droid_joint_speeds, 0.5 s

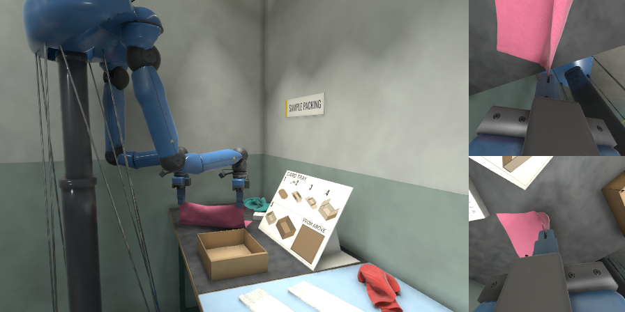R joints -4 10 86 0 -96 50, 497 -191 121, 0 -1 -100, -73 -68 0, 2. L joints -42 -9 107 0 -98 -5, 303 16 120, 0 0 -100, -73 -69 0, 2. Torso joints 837. Base. Camera -213 -1199 462, 56 83 -10, 83 -56 -1

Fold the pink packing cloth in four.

[-0.01, 0.02, -0.07, 0.00, 0.05, 0.01, 0.97, 0.02, 0.00, -0.05, 0.00, 0.04, -0.02, 0.97, 0.000, 0.000, 0.000, 0.000]
